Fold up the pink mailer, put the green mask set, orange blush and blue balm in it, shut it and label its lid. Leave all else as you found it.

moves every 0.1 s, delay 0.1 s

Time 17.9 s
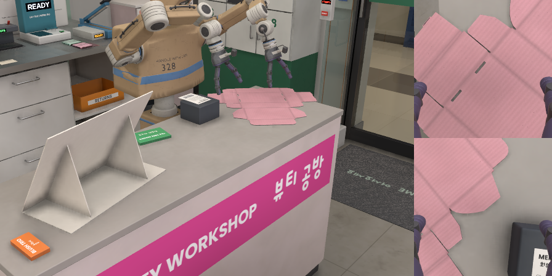C525 R528665734533593483437508422126t500425646i500574646e455594727 L585673777530593477430505428126t500575646i500426647e563598846

R499500475497503501500 L479496480500499503500
R499501475496502501500 L479496480500499503500
R499501476496502501500 L480497480501499503500
R499500476496502501500 L480497480501499503500
R499500476496503501500 L479497480
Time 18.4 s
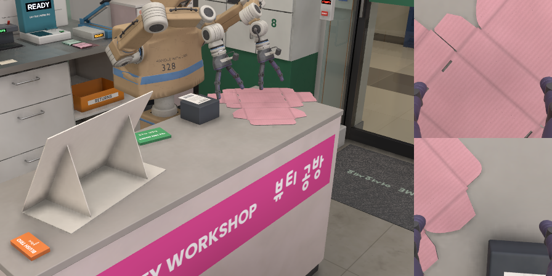C525 R529666719530592476434502425126t500425646i500574646e455595726 L575672766525595480431503427126t500575646i500426647e556598834

R499500477496503500500 L479496481500499502500e479497479
R500500477496502500500 L480496481501499503500e476497479
R500501473496502501500 L481496482501500503500
R500502465495503502500 L488498489
R500501460494504501500
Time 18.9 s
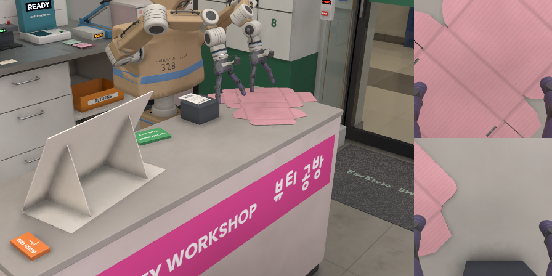C525 R529667705527591469431496428126t500425646i500574646e456597725 L564671755521596482432501426126t500575646i500426647e545597823

R500500473495503501500
hold
R499498501
hold
hold
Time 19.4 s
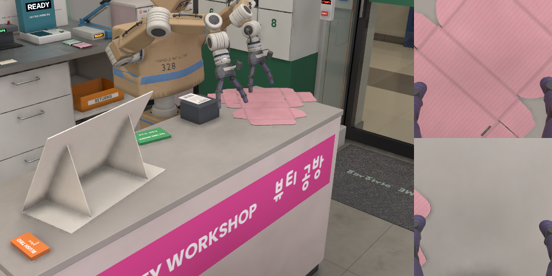C525 R529667693524590462428490431126t500425646i500574646e459599726 L563671754520596482432500427126t500575646i500426647e545598822

hold
L500500502
L500500503
hold
hold
hold
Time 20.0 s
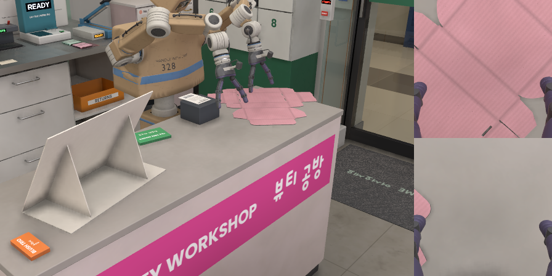C525 R529667693524589462428490431126t500425646i500574646e459599726 L563671754520596482432500427126t500575646i500426647e545598822

R499496501 L499497501
R499491501e502495501 L499491501e499496498
R499483501500500499500e502488501 L499483502e499488498
R499476501e502483501 L499477502e498483498
R498472501e503482503 L499473501e496480498
R498475502e504483504 L499474501e496481498
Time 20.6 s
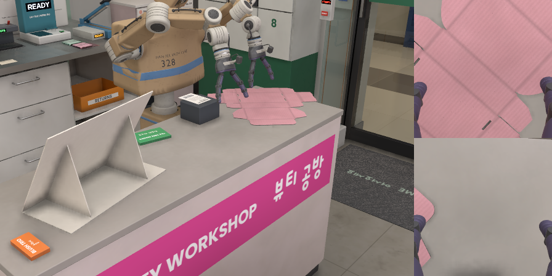C525 R529660693525589462428491431126t500425646i500574646e458593726 L563664754520596481432500427126t500575646i500426647e545592822

R499478502e504484503 L500477501e497482498
R499479501e504484503 L500479502e498483498
R499480501e504484503 L499480502e498484498
R499481501e504485502 L499481501e499484498
R499479501e504484502 L499480501e498483497
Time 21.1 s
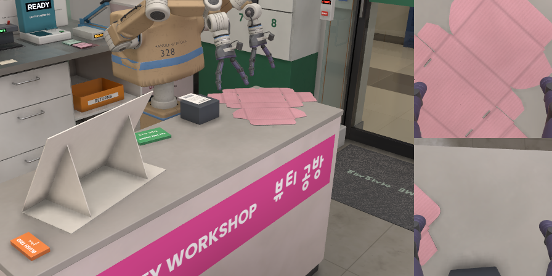C525 R529648693524589462428490431126t500425646i500574646e458583727 L563652754520596482432500427126t500575646i500426647e543581822

R499480501e504484502 L499480501e499483497
R498484501e504486500 L499483502e500485497
R499489501500500500500e504490499 L499489501e501488498
Le501496498
hold
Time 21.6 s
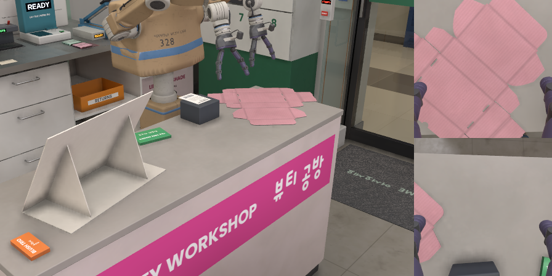C525 R529639693524589462428491431126t500425646i500574646e459574727 L563643754520596482432500427126t500575646i500426647e543571822

hold
hold
hold
L499498502 B500502500
B498512499
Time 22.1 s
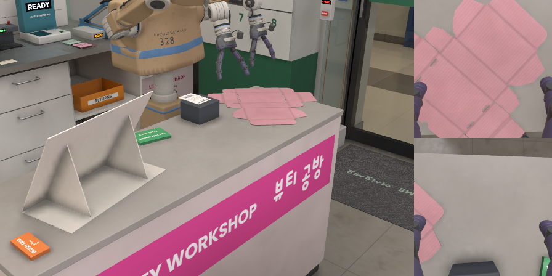C525 R529640693524589462428491431126t500425646i500574646e459573727 L563644754520596481432500427126t500575646i500426647e543571822

B495526497
B493539495
B491549495
B490555494
B490554494
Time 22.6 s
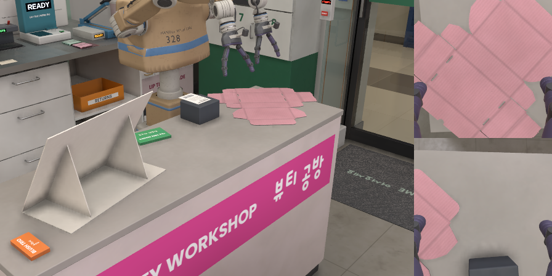C525 R536639706524589462427491432126t500425646i500574646e467573741 L571643767520596481431500427126t500575646i500426647e553571836

B491551494
B493542496
B495529497
B497516498
B499507496
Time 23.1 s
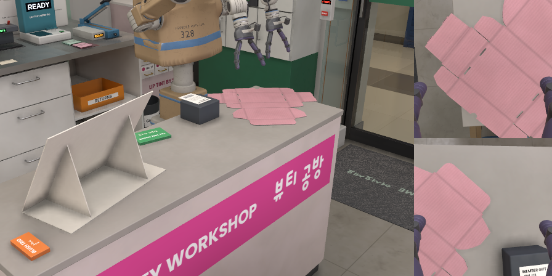C525 R548639726523589461426490434126t500425646i500574646e478573761 L584643786519596481430500429126t500575646i500426647e565571853

B499510489
B498520478
B498530468
B498539458
B497547449
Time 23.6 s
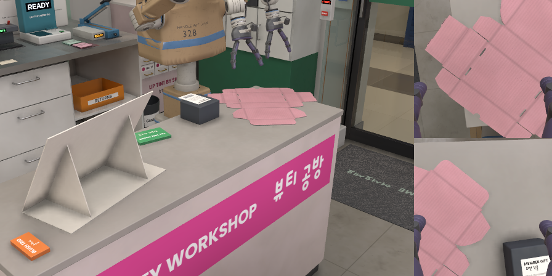C525 R545640728521589460422491438126t500425646i500574646e478573769 L584643785519596480426501433126t500575646i500426647e571571856

B497554442
B497558438
B498564431
B498567428
B497568427
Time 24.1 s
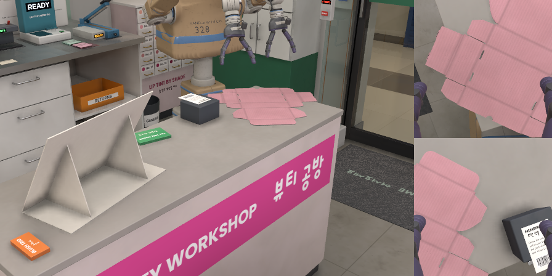C525 R535640737511589457410491458126t500425646i500574646e479573792 L587643785514596476413501452126t500575646i500426647e589571855

B497568428
B498567429
B498562434
B497559437
B497552444
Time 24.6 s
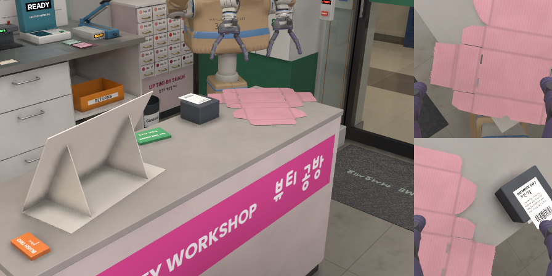C525 R528639751499589455402491483126t500425646i500574646e488573818 L590643783507596473403500477126t500575646i500426647e610571850

B498545452
B498537460
B498527471
B499518481
B499508491
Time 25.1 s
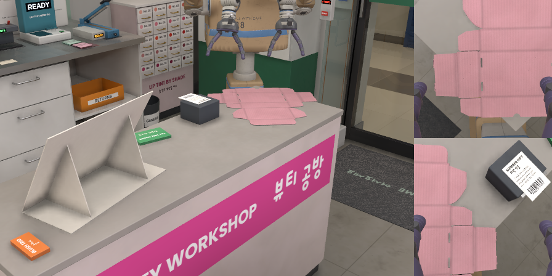C525 R525639761491589456400490500126t500425646i500574646e496573834 L592644781502596473400500494126t500575646i500426647e623571844

R498499502
hold
hold
hold
R492519501 L498519501502500500500
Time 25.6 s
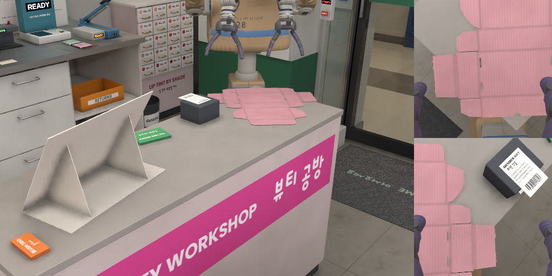C525 R524640762491589456400491502126t500425646i500574646e497573835 L591643781502596473400500495126t500575646i500426647e624571844

R482540501 L494540500505500499500
R476550500 L491549499506500499500
R477547500 L491546499505500499500
R479546501 L492545500505500499500
R479546502 L494545501504499499500
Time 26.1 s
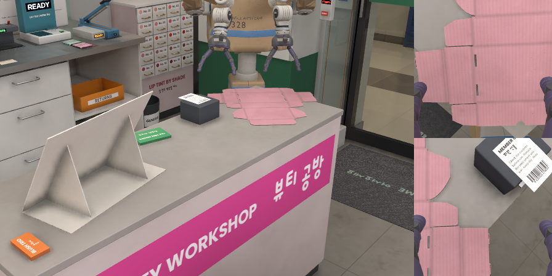C525 R515659761491589456400491502126t500425646i500574646e487582830 L588663780503598481400502495126t500575646i500426647e618583838

R479547501 L496543501503499500500
R480545501e486534492 L498541501502500500500
R488527501e491524495 L499535502
Re497511498 L500527502
R501498502 L502520502
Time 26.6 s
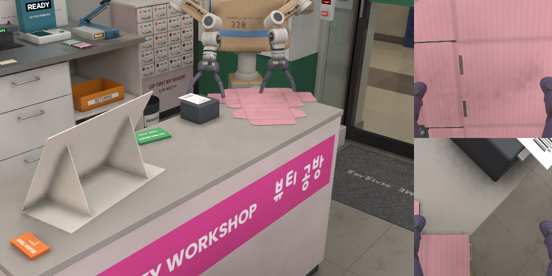C525 R505683760491589456400491502126t500425646i500574646e478596827 L585686780504599487400503495126t500575646i500426647e611600835

L502513502e496518498
L502506502
hold
hold
Lt500497501
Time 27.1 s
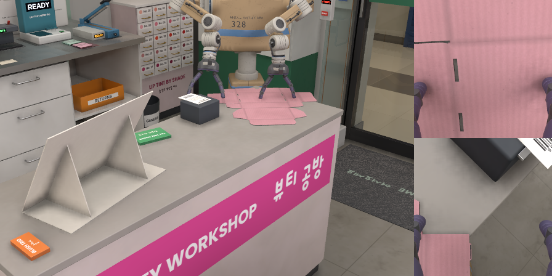C525 R505682761491589456400491502126t500425646i500574646e477597827 L585692780502599486400501495126t500577646i500426647e612605834

R500501501
R500512501 L501504503t500497501
R500523500 Lt500497501i500501500
R501521500 Lt500496501
R503510501
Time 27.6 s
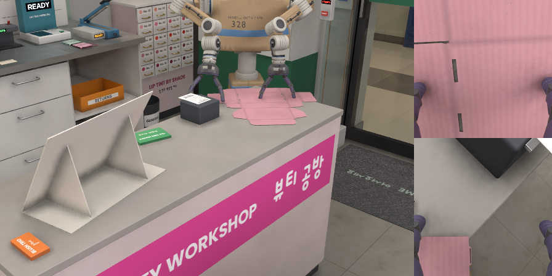C525 R505688760491589456400491502126t500425646i500574646e478600826 L585692780501599486400501496126t500576646i500425646e612605834

R506503502 Li500502501
R508502502
R508502502 Lt500496502i500503501
R507501502
R505499502 Lt500495502
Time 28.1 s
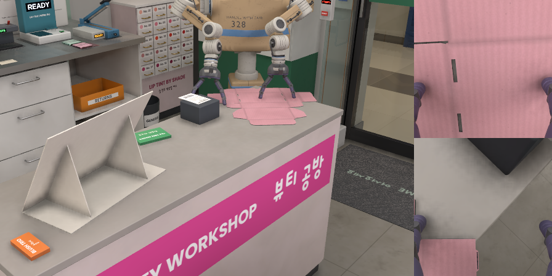C525 R507691760492589456400492502126t500427647i500574646e479602826 L585692780501599486400501496126t500576645i500425646e612605834

R504497501 Li500503501
R503494501501500500500t500495498 Lt500495502
R503491501500500497500
R504488502499500493500t500493497 Li500504502
R505488502500500490500t500492497
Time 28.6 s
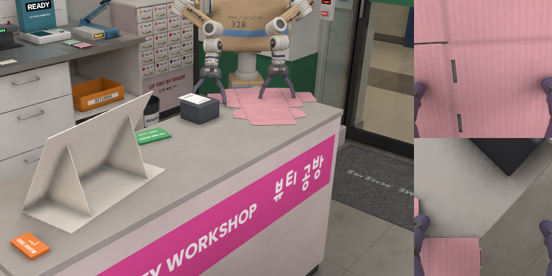C525 R508689761493590456400494502126t500430648i500574646e479601826 L585692780501599486400500496126t500575645i500425646e612605834

R508488502500499489500t500491496
R513488502500499488500t500490496 L502504504t500495503
R517489501500498490500t500489495 Li500504502
R521491501500497493500t500488495 Lt500495502
R521494500500497498500
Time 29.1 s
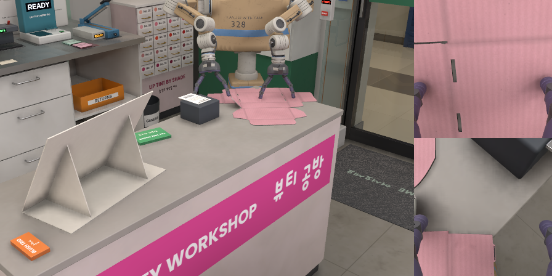C525 R512684761511589456401513501126t500425645i500574646e470600828 L584692780501599486400500495126t500574647i500426647e613605834

R520497500500497502500t500497499 Li500504501
R523499501499497507500t500499500
R526500501499497510500t500501501
R528501501500498512500t500503501
R525502501500499512500t500504502
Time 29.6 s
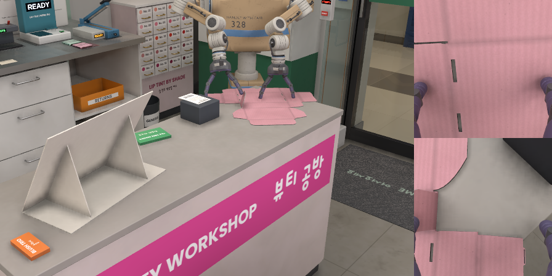C525 R524683760508590456400506496126t500419643i500574646e482599826 L585692780501599486400501496126t500575646i500426647e612605834

R521505502499500510500t500504502 Lt500494502i500503501
R516507502499500507500t500503502
R510508502499500504500t500502501
R505505501
R496492501t500501500
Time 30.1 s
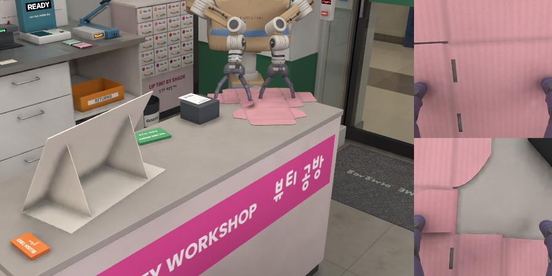C525 R534686761494590456401491495126t500425646i500574646e502602825 L585692780501599486400501495126t500575646i500427647e612605834

R486477501
R478464500 Li500502501
R475459503 Lt500493503
R476474521502500500500
R478492539503500500500
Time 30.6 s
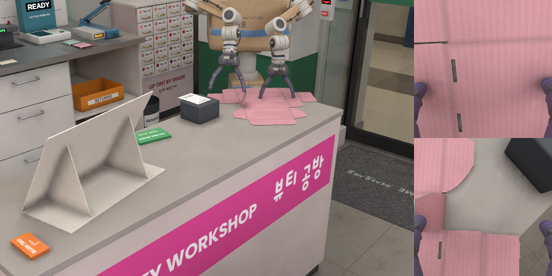C525 R526674761494589455401491495126t500426646i500574646e493593826 L585692780501599486400501495126t500575646i500426647e612605834

R479501547504501500500e467489507
R480503547504501499500
R480503548504500500500
R480503548505500500500
R479505547505501500500
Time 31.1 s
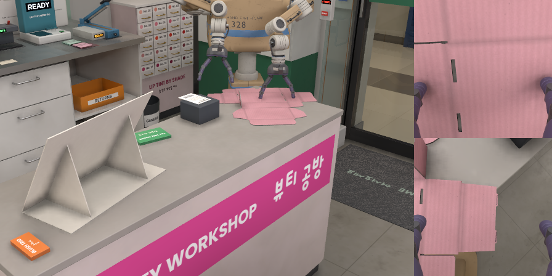C525 R515673784495591460400492494126t500426646i500574646e474587831 L584692780501599486400500495126t500575646i500426647e612605834

R479509544504501499500
R479519530 Lt500493502
R480528518503500500500
R488519508
R497506503
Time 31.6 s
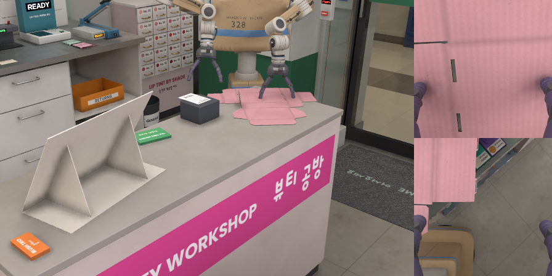C525 R503681803496593465400493495126t500426646i500574646e460591834 L584692780501599486400500495126t500574646i500426647e612605834

Lt500494502
hold
R500501501
R501513501
R502524501e507515493
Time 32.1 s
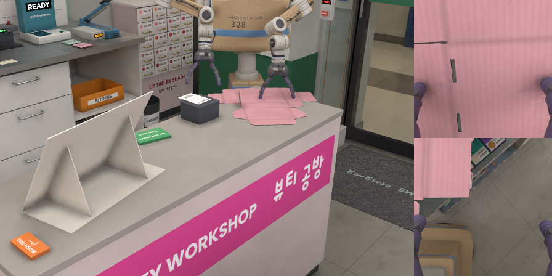C525 R502683803496594466400493494126t500426646i500574646e459593834 L584692780501599486400500495126t500574646i500426646e612605834

R503521500
R504512501
R506505501
R507500501
R507498502 Li500503502
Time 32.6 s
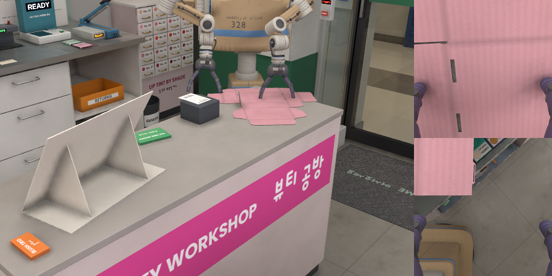C525 R503693803495594466400493495126t500426646i500574646e462598831 L584692780501599486400500495126t500574646i500426646e612605834

R507498502
R505496501t500497499
R503493501t500495498 Li500504501
R503491501500500498500t500493497
R504490501500500496500t500492497
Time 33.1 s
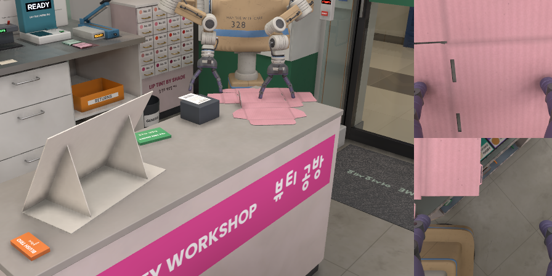C525 R505691803495594466400493495126t500430648i500574646e464597831 L584692780501599486400501495126t500574646i500426647e612605834

R504488501500500492500 Lt500494503
R505487501500500489500t500490496
R509488501500500488500t500490496 Li500503501
R512488501500500489500t500490496
R515489501501500491500t500493497
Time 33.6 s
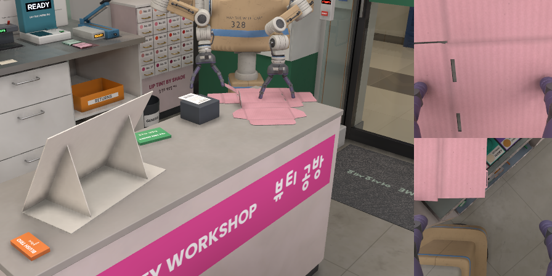C525 R507686803509594466400508495126t500426646i500574646e454597836 L584692780501599486400500495126t500574646i500426647e613605834

R517491502501500493500 Lt500495502
R519494502500500497500t500499499
R520498502499500502500t500501500
R523500502499500507500
R527500502499500510500t500502501 Lt500495502
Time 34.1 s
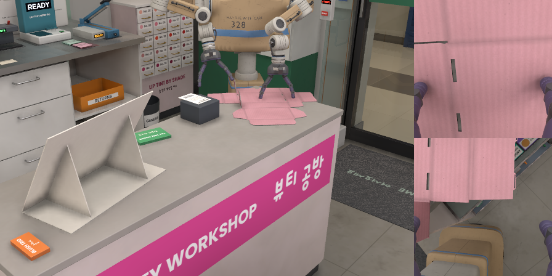C525 R516683804517593466401516495126t500421644i500574646e457596835 L585692780501599486400500495126t500574646i500427647e613605834

R528501502500500512500t500502501 Lt500496501
R525502502500500512500t500503501e557492488 Li500502500
R520505502499500510500t500503501
R516507502499500508500t500502501
R511508501 Li500501501
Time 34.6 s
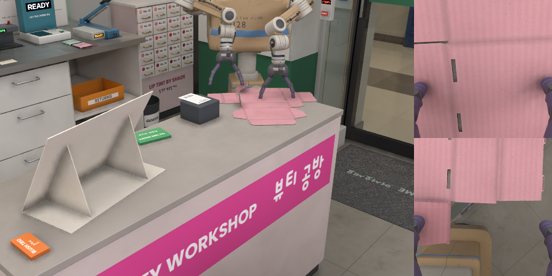C525 R529685805499594466400497495126t500425646i500574646e485592827 L585692780501599486400501495126t500575646i500427646e612605834

R505506501 L502501504
R496493501e496492502 L502487504
R487476501e488474508 L506472502499500497500t500494503
R479462501e477466513 L519470498496500497500t500499501i500499500
R479459499 L534479493494500497500t500503499
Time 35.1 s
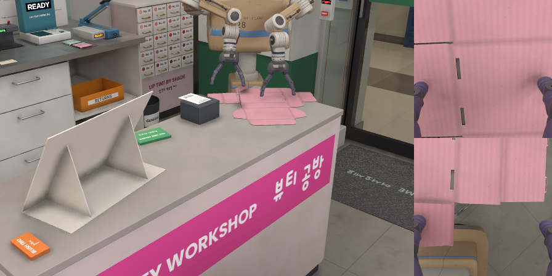C525 R529683804495594465400493495126t500426646i500574646e489588828 L586687779503599485400503495126t500571647i500428647e613601834

R500476486503500500500 L542489489492500498500t500504498
R523496472506500500500 L546494487491500498500
R534507466507500500500 L547496485491501498500
R535508466506500499500 L548496485490501497500
R534507467506501499500 L547495487490500497500
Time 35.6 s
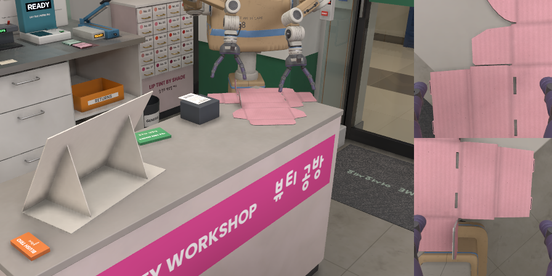C525 R533674794496596472400494494126t500426646i500574646e490584829 L607681772507595471400506495126t500574646i500426647e633593834

R532509468506501499500 L544496489490500498500
R527517475504500498500 L541504494493497498500
R518526483502500499500 L535510499496493498500e521514502
R507528492 L519507502498495499500
R501527499 L506502502
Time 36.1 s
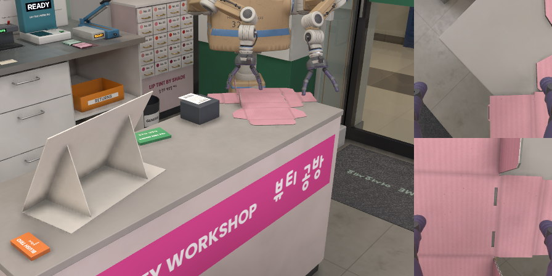C525 R548683779497598483400496495126t500426646i500574646e513597829 L631682767513590458401509490126t500574646i500426647e651594836

R498521502
R498515502
R499508502
R500507502500500501500
hold
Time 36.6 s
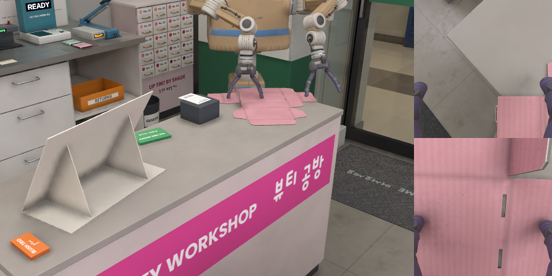C525 R548691778499598482400498495126t500424645i500574646e514603828 L632683767514590458401510488126t500574646i500426647e652595836

Rt500502501
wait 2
Rt500503502i500499501 L499498501
hold
L499498500
Rt500503501
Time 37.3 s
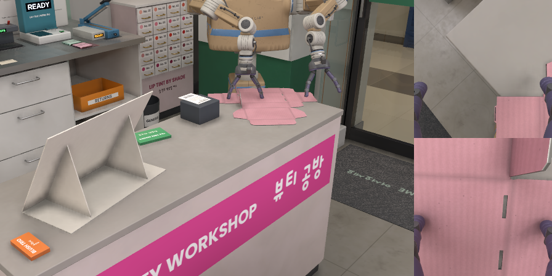C525 R549692778501598482400500494126t500425646i500575646e513603828 L632683767514590458401510488126t500574646i500426647e652596836

hold
Rt500503501
L500506501
Ri500498501 L501519500e500517497
Rt500504501 L500522500e500522496
L499515500
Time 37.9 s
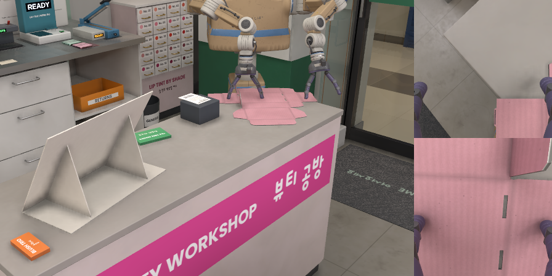C525 R549692778501598482400500494126t500425646i500575647e513603828 L632687767514590458401510488126t500574646i500426647e651599835

L496506501
L493501501
L492500501
Ri500497501 L493500501
Rt500504502 L495499501
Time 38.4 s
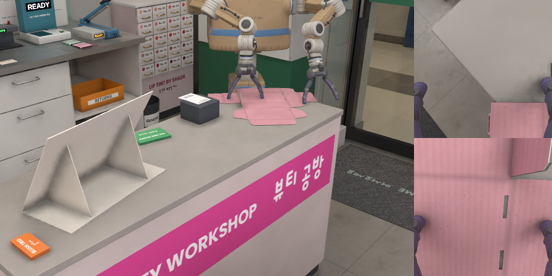C525 R549692778501598482400500495126t500425645i500575647e513603828 L630691766513590458401509488126t500573646i500426647e650603834

L496497501t500503499
L497494501500500500500t500504499
Ri500497500 L497491501499500502500t500505498
Rt500505502 L496489501499501506500t500506498
L496488501499501509500t500507497
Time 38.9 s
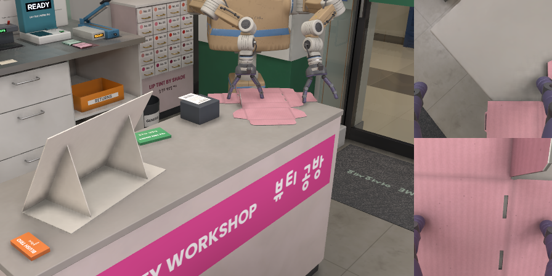C525 R549692778501598482400500494126t500425646i500574646e513603828 L629689767512590457401508488126t500571648i500426647e651602835

L494488501499500511500t500509497
Ri500498501 L490488501498500512500t500509496
L485489500498501512500t500510496
L481490499499502510500
Ri500499501 L481493498500503505500t500506497
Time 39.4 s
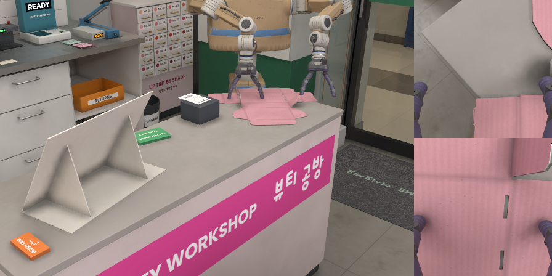C525 R549692778501598482400500494126t500426646i500573646e513603828 L625684766495589455401488489126t500575646i500426647e660600838

L481496498500503499500t500503499
L478499499500503495500t500501500
L475499498501503491500t500499501
L474500498501502489500t500498501
Ri500500501 L473502499500502488500t500497501
